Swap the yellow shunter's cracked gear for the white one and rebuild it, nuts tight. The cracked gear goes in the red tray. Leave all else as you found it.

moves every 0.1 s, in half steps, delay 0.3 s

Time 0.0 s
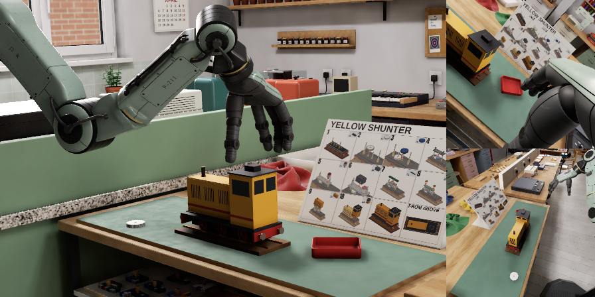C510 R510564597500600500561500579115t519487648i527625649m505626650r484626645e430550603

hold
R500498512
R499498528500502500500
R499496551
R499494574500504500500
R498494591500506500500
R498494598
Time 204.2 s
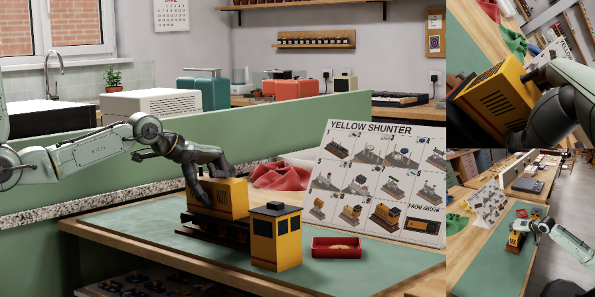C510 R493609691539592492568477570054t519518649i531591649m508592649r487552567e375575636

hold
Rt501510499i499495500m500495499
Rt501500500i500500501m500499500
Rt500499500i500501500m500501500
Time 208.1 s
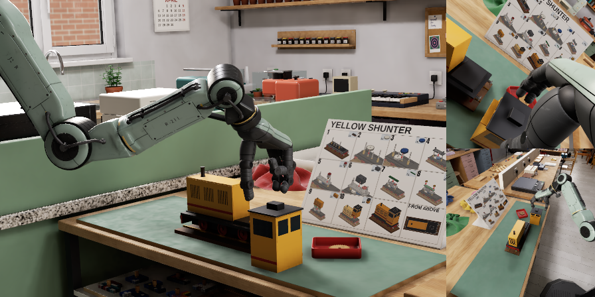C510 R518592632500600500573500568078t519507649i531605650m509605650r487548579e420562624

R504550500501500498500
R500534500
hold
hold
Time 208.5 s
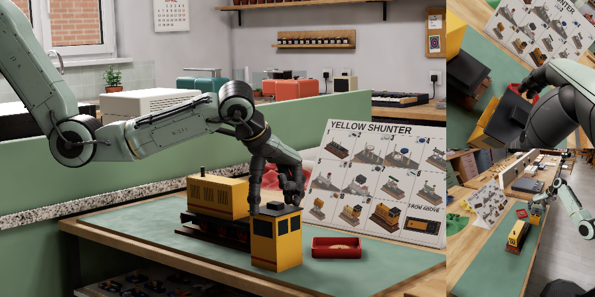C510 R523602633499600500574501568103t520495649i531617650m509617650r487548579e421561624

hold
hold
Rt500503500i500496500m500497500
Rt500507500i500492500m500493500
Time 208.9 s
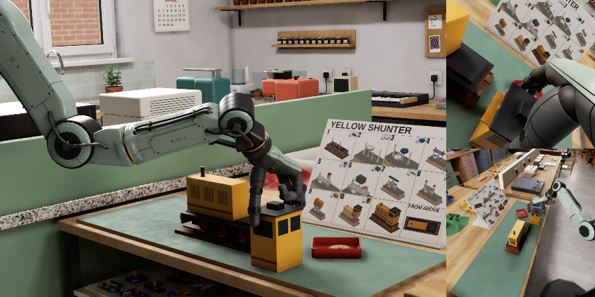C510 R523606633500600500574500568105t520494649i531618650m509618650r487548579e420561624

Rt500510500i500490500m500490500
Rt499511500i500489500m500489500
Rt499511500i500489500m500489500
Rt500511500i500489500m500489500
Rt500502500i500498500m500499500
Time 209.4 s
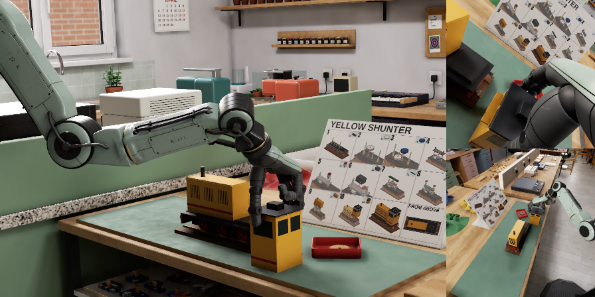C510 R523606633500600500574500568088t520502649i531609650m509610650r487548579e420562624

Rt501510500i499496500m499497499r500500498
Rt501518500i499493500m499495499r500500496
Rt501520500i499492500m499492499
R500492500t501520500i499489500m500490499r500500496
R500476500r500500497
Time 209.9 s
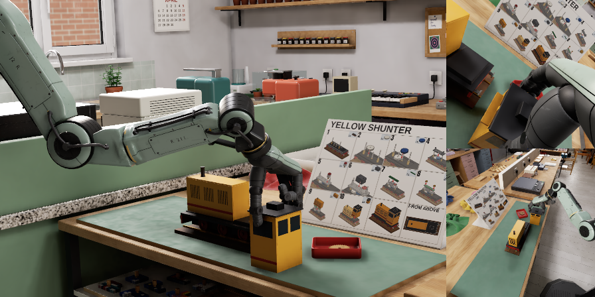C510 R523606633500600500574500568081t519504649i531605650m509605650r487548579e420562624

R500454504i499488500r500500497
R496436514r500501497
R493426534
R490426555r500501497
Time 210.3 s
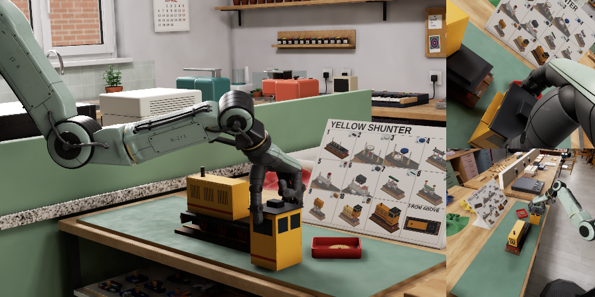C510 R523604633500600500574500568079t520507649i531605650m508605650r487548574e421561624

R485438573
R481458587r500501497
R481480592
R482502590
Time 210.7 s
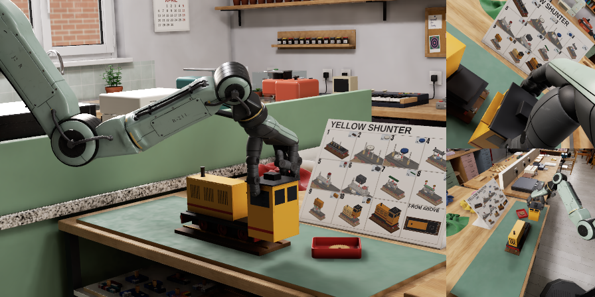C510 R522589640501600500574500568079t520507649i531605650m508605650r487549571e422561627

R485516573r500502499
R489524548
R494520525
hold
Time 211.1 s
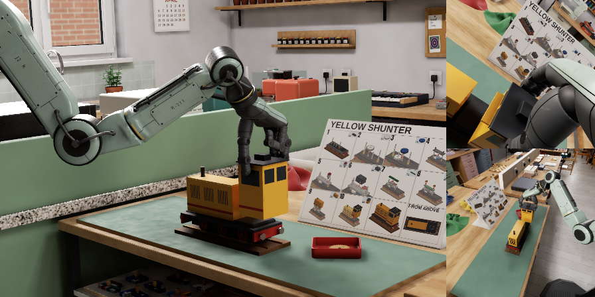C510 R518584659500600499574500568079t520507649i531605650m508605650r487550568e421562634

hold
hold
hold
R492500509
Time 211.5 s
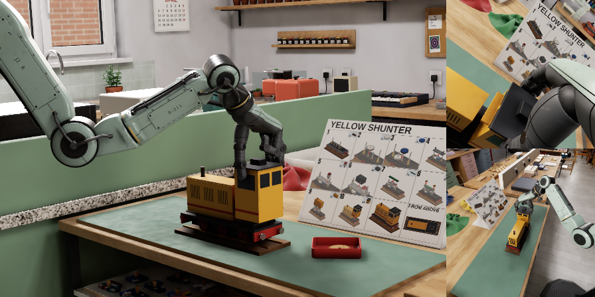C510 R516588666500600500574500568079t520507649i531605650m508605650r487552567e418563637

R485502517501500498500
R482504517
R484508514
R492512509
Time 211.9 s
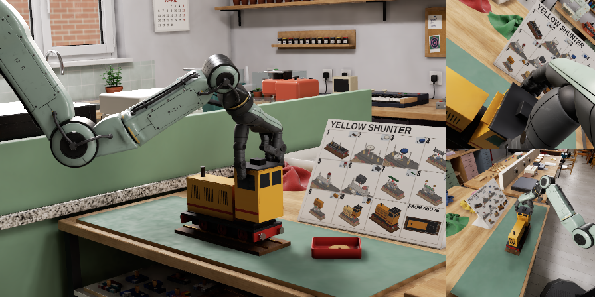C510 R516588667500600500574500568079t520507649i531605650m508605650r487552567e418563637

R498514503500502500500
R500514500
R500512500
Rt500519499
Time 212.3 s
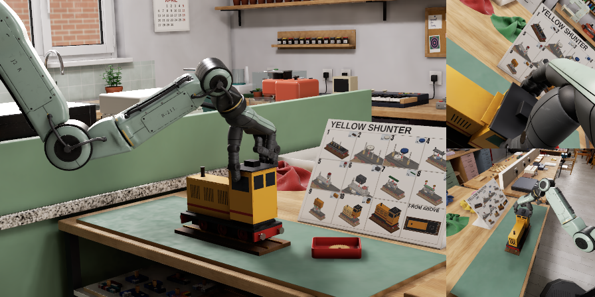C510 R513590670501600500574499568079t520507649i531605650m508605650r487552567e414565638

hold
hold
R500502500t500514500i500492500m500493499
Rt500505500i500497500m500497500
